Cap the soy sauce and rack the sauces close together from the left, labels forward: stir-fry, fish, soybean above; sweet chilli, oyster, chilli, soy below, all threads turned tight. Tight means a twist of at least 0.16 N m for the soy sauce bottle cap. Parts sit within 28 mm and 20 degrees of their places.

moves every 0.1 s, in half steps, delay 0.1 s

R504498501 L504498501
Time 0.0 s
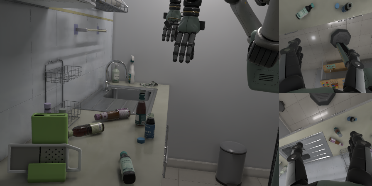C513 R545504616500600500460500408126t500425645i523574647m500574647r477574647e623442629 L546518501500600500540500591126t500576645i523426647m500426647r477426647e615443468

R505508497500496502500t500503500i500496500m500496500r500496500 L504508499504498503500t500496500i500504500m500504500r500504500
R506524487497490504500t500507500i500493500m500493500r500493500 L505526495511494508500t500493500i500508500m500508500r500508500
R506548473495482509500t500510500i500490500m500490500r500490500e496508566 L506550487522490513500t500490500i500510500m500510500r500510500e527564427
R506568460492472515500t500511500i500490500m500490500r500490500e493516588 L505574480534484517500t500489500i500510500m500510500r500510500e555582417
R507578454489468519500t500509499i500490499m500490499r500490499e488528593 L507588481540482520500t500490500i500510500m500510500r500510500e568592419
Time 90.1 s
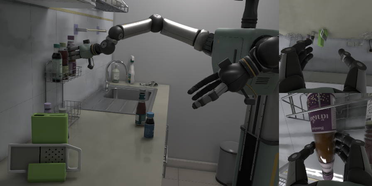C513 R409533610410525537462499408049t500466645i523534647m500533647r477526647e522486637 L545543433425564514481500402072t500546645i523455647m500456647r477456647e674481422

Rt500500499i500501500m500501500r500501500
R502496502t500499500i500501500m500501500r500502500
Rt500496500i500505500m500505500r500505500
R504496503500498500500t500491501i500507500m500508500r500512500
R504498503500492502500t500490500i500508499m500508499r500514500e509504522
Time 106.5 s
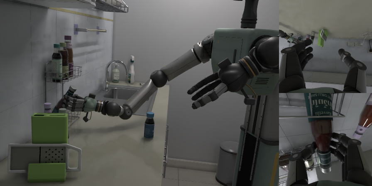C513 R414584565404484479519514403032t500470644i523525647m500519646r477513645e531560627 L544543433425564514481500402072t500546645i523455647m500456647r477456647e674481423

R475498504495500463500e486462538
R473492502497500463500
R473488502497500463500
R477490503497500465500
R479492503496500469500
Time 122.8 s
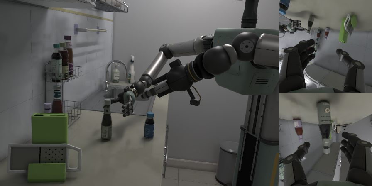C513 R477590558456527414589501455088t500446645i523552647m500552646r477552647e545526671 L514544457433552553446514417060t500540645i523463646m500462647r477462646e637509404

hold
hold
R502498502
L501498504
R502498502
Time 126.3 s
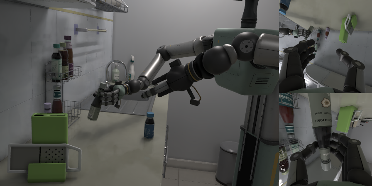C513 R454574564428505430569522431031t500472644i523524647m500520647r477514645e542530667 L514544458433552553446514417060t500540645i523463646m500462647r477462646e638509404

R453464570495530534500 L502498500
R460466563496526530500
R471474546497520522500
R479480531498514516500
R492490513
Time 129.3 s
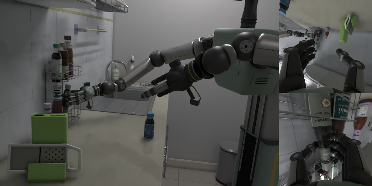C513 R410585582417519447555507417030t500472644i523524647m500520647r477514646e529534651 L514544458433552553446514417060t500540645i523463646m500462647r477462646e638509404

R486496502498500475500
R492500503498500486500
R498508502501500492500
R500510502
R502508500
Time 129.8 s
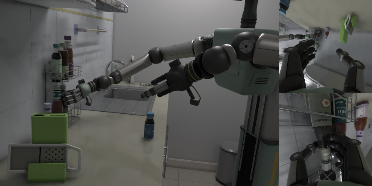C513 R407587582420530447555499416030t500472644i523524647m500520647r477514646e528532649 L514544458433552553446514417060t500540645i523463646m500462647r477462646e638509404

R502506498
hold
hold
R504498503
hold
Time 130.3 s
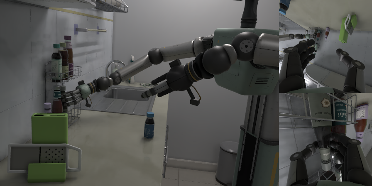C513 R407588582420530447555499416030t500472644i523524647m500520647r477514646e527533648 L514544458433552553446514417060t500540645i523463646m500462647r477462646e638509404

Rt500520494i500485496m500485495r500493498
Rt500507498i500495499m500495498r500498499
Rt500499500i500501500m500501500r500501500
R502496500
Ri500501500m500501500r500501500
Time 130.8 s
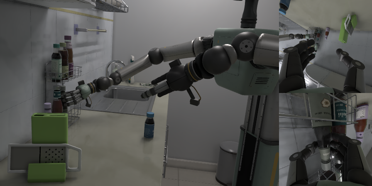C513 R407588582420530447555499416034t500469645i523525647m500522647r477516646e527533648 L514544458433552553446514417060t500540645i523463646m500462647r477462646e638509404

R502494500t500500499m500501500r500501500
R504494501t500498500i500503500m500503500r500503500
R507494505t500493500i500507499m500508500r500509500
R515496510t500490500i500507499m500511499r500514500
R530494517t500493501m500508500r500514501
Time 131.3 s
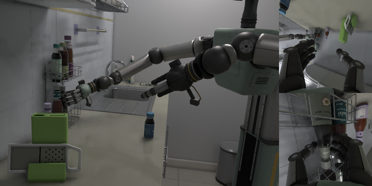C513 R408587583420530447555499416046t500465644i523531647m500528647r477523646e528532650 L514544458433552553446514417060t500540645i523463646m500462647r477462646e638509404

R543494524t500497501m500505500
R550492534t500501500
R550492534t500503500
R541494526t500504500
R530496517500500500500
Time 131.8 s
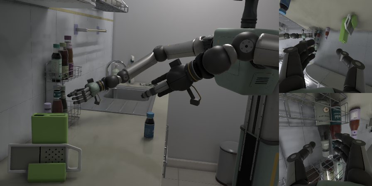C513 R420586590420529447555499416052t500463645i523533646m500533647r477532647e536529662 L514543458433552553446514417060t500540645i523463646m500462647r477462646e638509404

R517498509e507492509
Re494494497
hold
hold
R506494499501506494500t500499500i500501500m500502500r500502500
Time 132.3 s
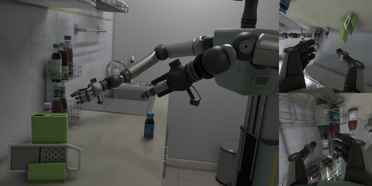C513 R421586591420530448555499416050t500465645i523533646m500533647r477532647e537528663 L514544458433552553446514417060t500540645i523463646m500462647r477462646e637509404

R513490496502514486500t500495500i500505500m500505500r500506500
R522484487504524474500t500492500i500508500m500509500r500509500
R532482476503534464500t500489500i500511500m500511500r500511500
R546484464504542462500t500488500i500512500m500512500r500512500
R555492454505548466500t500487500i500512500m500512500r500512500
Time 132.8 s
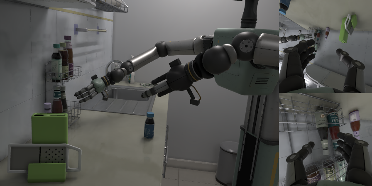C513 R428583587420551469530490405070t500456645i523543647m500544647r477543647e536521663 L514544458433552553446514417060t500540645i523463646m500462647r477462646e638509404

R560506450506550475500t500488500i500512500m500511500r500512500
R560518450506548485500i500508500
R548520461505538493500e452516424
R534518473504524499500
R518512488502512500500
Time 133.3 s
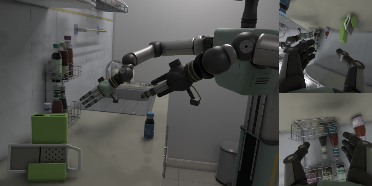C513 R441587576421561501493492401092t500445645i523555647m500554647r477555647e525523648 L514544458433552553446514417060t500540645i523463646m500462647r477462646e637509404

R508506497
hold
hold
hold
hold
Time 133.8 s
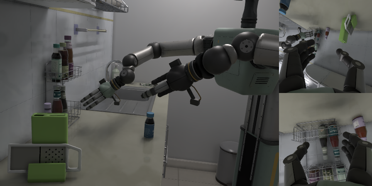C513 R442588576421561502492493401092t500444645i523555647m500554647r477555647e524524646 L514544458433552553446514417060t500540645i523463646m500462647r477462646e638509404

hold
hold
R502500502
hold
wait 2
B501503500
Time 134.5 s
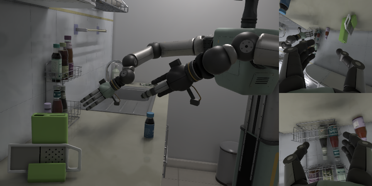C513 R442588576421561502492493401093t500444645i523555647m500554647r477555647e524524646 L514544458433552553446514417060t500540645i523463646m500462647r477462646e638509404

B505514501
B511528502
B516541503
B520549504
B521553504
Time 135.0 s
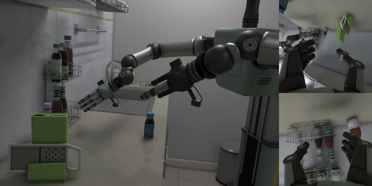C513 R440588561421561501493492401093t500444645i523555647m500554647r477555647e521524628 L513543444432552552446513417060t500540645i523463646m500462647r477462646e636509387

B521552504
B518546503
B514536502
B508523501
R503498510500500500500
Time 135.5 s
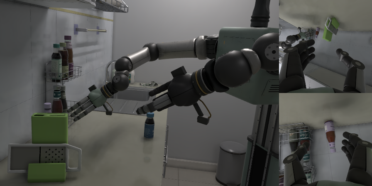C513 R436588531421561501493493400093t500444645i523555647m500554647r477555647e518524604 L510544415432551552447514416060t500540645i523463646m500462647r477462646e635509363

hold
R501498508
hold
hold
hold
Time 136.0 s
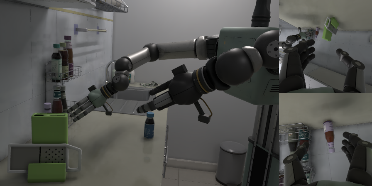C513 R436588533421561501493493400093t500444645i523555647m500554647r477555647e517524603 L511543416432552551447513416060t500540645i523463646m500462647r477462646e635509364

hold
hold
hold
hold
R500484500504504499500
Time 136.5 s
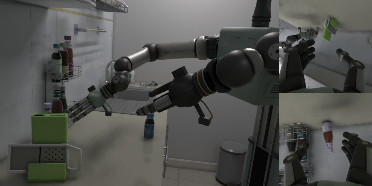C513 R436588531421561501493493400093t500444645i523555647m500554647r477555647e517524603 L511544415432552552447514416060t500540645i523463646m500462647r477462646e635509363

R499468496509512495500
R495454491513522494500
R492450489517528492500e457472382
R487462480516530498500e455434368
R481476477511532508500e468414362
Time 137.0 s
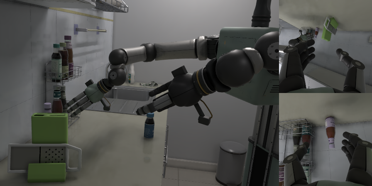C513 R435579530425564519478504403093t500444645i523555647m500554647r477555647e509518581 L511544415432552551447514416060t500540645i523463646m500462647r477462646e635509363

R471496476507528521500e483436368
R463518474505522537500e497496382
R463540474506512541500e504546406
R469554479510504540500e509572426
R478550487510502532500
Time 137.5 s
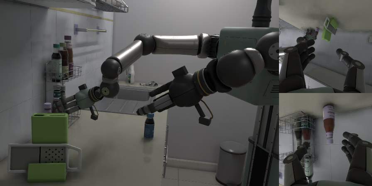C513 R426583522417541538459501409093t500444645i523555647m500554647r477555647e508518554 L511544414432552552447514416060t500540645i523463646m500462647r477462646e635509363

R487542494509500522500
R494522499506500511500
R502508502
hold
hold
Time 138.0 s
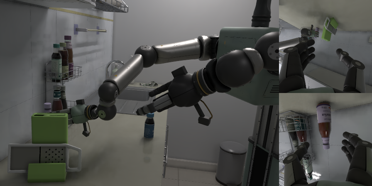C513 R422590521413527541458500409093t500444645i523555647m500554647r477555647e509525548 L511544415432552552447514416060t500540645i523463646m500462647r477462646e635509363

hold
hold
hold
R503500505
hold
hold
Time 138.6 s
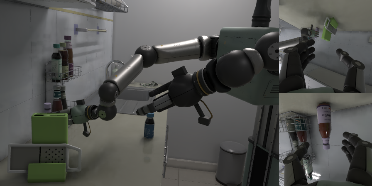C513 R422591521413528541458501409093t500444645i523555647m500554647r477555647e509525548 L511544415432552552447514416060t500540645i523463646m500462647r477462646e635509363

R502498502
hold
R497498504t500503500i500498500m500499500r500499500
R486500510t500507500i500494500m500495500r500495500
R469504518498502502500t500510500i500491500m500492500r500492500
R447508529498504502500t500510500i500489500m500489500r500489500
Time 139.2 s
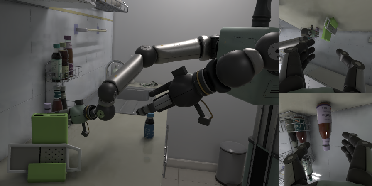C513 R419591523413527541457500410084t500449645i523550647m500551647r477551647e509525548 L511544415432552552447514416060t500540645i523463646m500462647r477462646e635509363

R437510533500504500500i500488500m500489500r500489500
R443506530500504500500t500505500i500488500m500489500r500489500
R460504522t500504500i500488500m500489500r500489500
R480500513t500506500i500488500m500488500r500488500
R495498509t500507500i500488500m500488500r500488500
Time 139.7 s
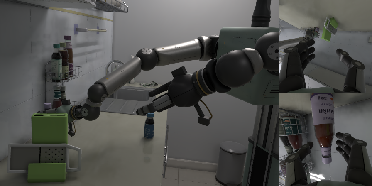C513 R406593529414527544454500411060t500457645i523533647m500534647r477535647e511528545 L511544415432552552447514416060t500540645i523463646m500462647r477462646e635509363

Rt500509500i500488500m500488500r500488500
Rt500511500i500501500m500488500r500488500
Rt500512500m500488500r500488500
Rt500513500m500494500r500494500
Rt500513499m500499499r500494499
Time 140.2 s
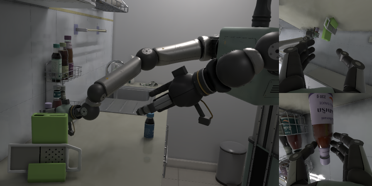C513 R405593529414527544454500411033t500470646i523531647m500521648r477519647e510528545 L511544415432552552447514416060t500540645i523463646m500462647r477462646e635509363

Rt500506498i500494499m500493498
Rt500514495i500487498m500484495r500492497
Rt500523490i500481496m500478492r500488495
Rt500525489m500479492
Rt500527489i500482495m500478492r500489496
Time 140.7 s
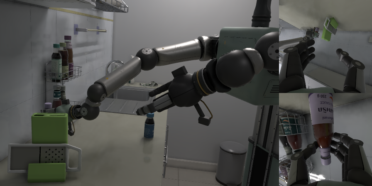C513 R405593529414527544454500411029t500474645i523528647m500521647r477514645e510528545 L511544415432552552447514416060t500540645i523463646m500462647r477462646e635509363

Rt500526489
hold
R502496502
R502488502
R504474503498498500500
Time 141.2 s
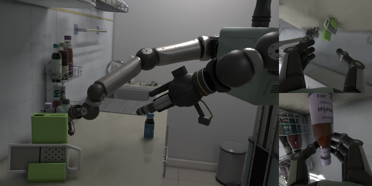C513 R405593529414528544455500411029t500474644i523528647m500520647r477513645e510527545 L511544415432552552447514416060t500540645i523463646m500462647r477462646e635509363

R503454505497494495500
R507442507494490487500e481432546
R512444512489482478500e483416572
R518448517484474473500e491406600
R525456524482468469500m500478492r500492497
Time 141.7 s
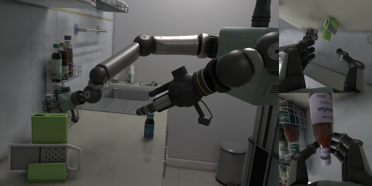C513 R408581530414543529467498406029t500474644i523528647m500520647r477512645e507508563 L511544415432552552447514416060t500540645i523463646m500462647r477462646e636509363

R534462529484462471500e515434636
R545474539483458475500t500516493i500489497m500492497r500495498e534458655
R552480548484456484500t500507498i500495500m500498500r500497499e549488663
R555484554486458496500t500488507i500507504m500510504r500511504e562506657
R535492537492474503500t500489508i500505505r500512505
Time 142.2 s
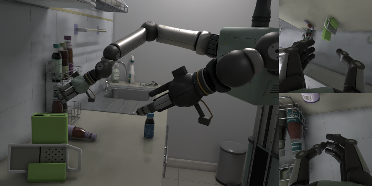C513 R419574540419559491502488401000t500493639i523511643m500508644r477505642e517498604 L511544415432552552447514416060t500540645i523463646m500462647r477462646e635509363

Rt500490506
Ri500501501
hold
R504500501
hold
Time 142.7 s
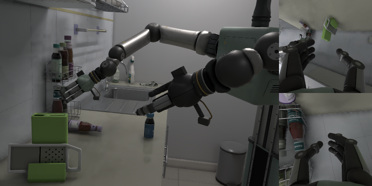C513 R421574541419558487506487401014t500484644i523516646m500515646r477515647e519499607 L510544414432552552447514416060t500540645i523463646m500462647r477462646e635509363

hold
hold
hold
hold
hold
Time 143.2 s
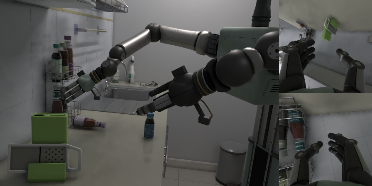C513 R421574541419558487506487401014t500483645i523516646m500515646r477515647e519499608 L511544415432552552447514416060t500540645i523463646m500462647r477462646e635509363

hold
hold
hold
hold
hold
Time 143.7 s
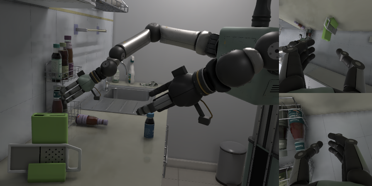C513 R421574541419558487506487401014t500483645i523516646m500515646r477515647e519499608 L511544415432552552447514416060t500540645i523463646m500462647r477462646e635509363

hold
hold
hold
hold
hold
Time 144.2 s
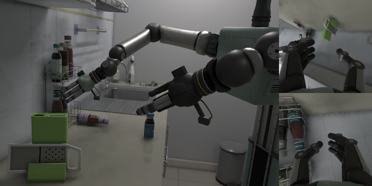C513 R421574541419558487506487401014t500483645i523516646m500515646r477515647e519499608 L511544415432552552447514416060t500540645i523463646m500462647r477462646e635509363

hold
hold
R518498513504494501500t500496500i500504500m500504500r500504500e511508520
R537498526510484501500t500492500i500507500m500508500r500508500e528514546
R560498545516470502500t500489500i500510500m500510500r500510500e552516576
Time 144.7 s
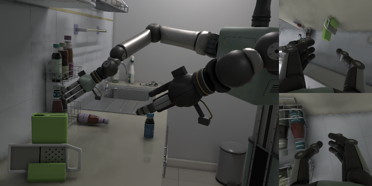C513 R424574543420558485512491401020t500481645i523519646m500518646r477518647e523500613 L510544415432552552447514416060t500540645i523463646m500462647r477462646e635509363

R578498560522460503500t500488500i500511500m500512500r500512500e577522596
R593502572530448504500t500487500i500512500m500512500r500512500e596528603
R596506577536440505500t500487500i500512500m500512500r500512500e609534597
R588512578543432508500t500487500i500512500m500512500r500512500e609532581
R576518576547428509500t500487500i500512500m500512500r500512500e595526558
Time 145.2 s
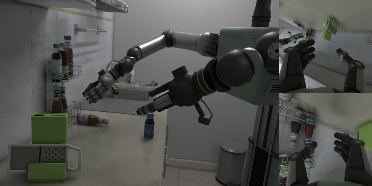C513 R447576561429562466556520420054t500464645i523535647m500535646r477535647e549507638 L511543415432552552447514416060t500540645i523463646m500462647r477462646e635509363

R563522568551424508500t500487500i500512500m500512500r500512500
R550524560556424506500t500487500i500512500m500512500r500512500
R534524547556424506500t500487500i500512500m500512500r500512500
R521522539556424506500t500488500i500511500m500511500r500511500
R510520532556424504500
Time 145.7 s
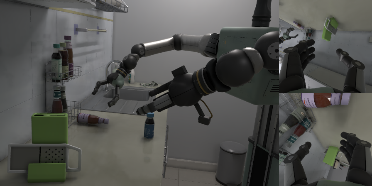C513 R460583576452578459587549492089t500446645i523553647m500553647r477553647e557509643 L511544415432552551447514416060t500540645i523463646m500462647r477462646e635509363

R502522527556424502500
R493522521555424500500e427462457
R483522520555426500500e417466443
R473522520553426498500
R469528522551426495500
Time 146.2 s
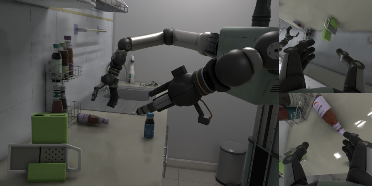C513 R457590583476594478563533570097t500442645i523556647m500556647r477556647e539501631 L510544415432552551447514416060t500540645i523463646m500462647r477462646e635509363

R462528525548430493500e415486415
R462528527542436492500e424498414
R469522520531452492500
R478512513521468495500
R493506507510484497500
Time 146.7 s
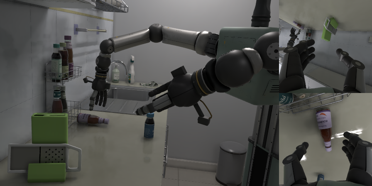C513 R448596589488599501520501598097t500442645i523556647m500556647r477556647e522499612 L510544415432552551447514416060t500540645i523463646m500462647r477462646e635509363

R499500504
hold
hold
hold
hold
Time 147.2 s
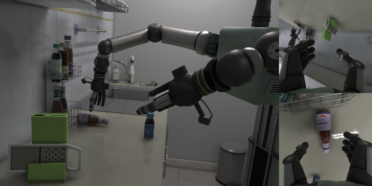C513 R447597589488599502518500598097t500442645i523556647m500556647r477556647e521499611 L511544415432552551447514416060t500540645i523463646m500462647r477462646e635509363

hold
hold
R504498501
hold
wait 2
R502512498t500505500i500497500m500497500r500498500
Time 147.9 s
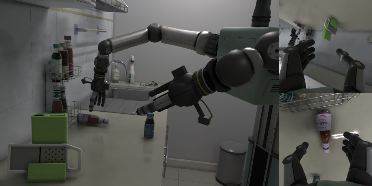C513 R447597589488599502518500598097t500442645i523556647m500556647r477556647e522499611 L511544415432552551447514416060t500540645i523463646m500462647r477462646e635509363

R502532498t500508500i500494500m500493500r500494500
R504556499498498500500t500511500i500490500m500490500r500491500
R504570499t500510500i500489500m500488500r500489500
R504568499498500502500i500488500m500488500r500489500
R504552499498500502500t500505500i500488500m500488500r500489500
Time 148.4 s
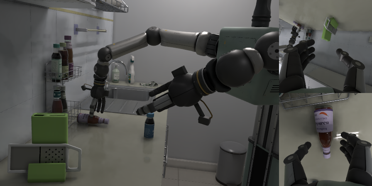C513 R448610589488599501517501598076t500452645i523546647m500545647r477547647e520506609 L511544415432552551447514416060t500540645i523463646m500462647r477462646e635509363

R504528501t500505500i500488500m500488500r500489500
R502512500t500506500i500488500m500488500r500488500
Rt500508500i500488500m500488500r500488500
Rt500509500i500488500m500488500r500488500
Rt500511500i500502500m500489500r500488500
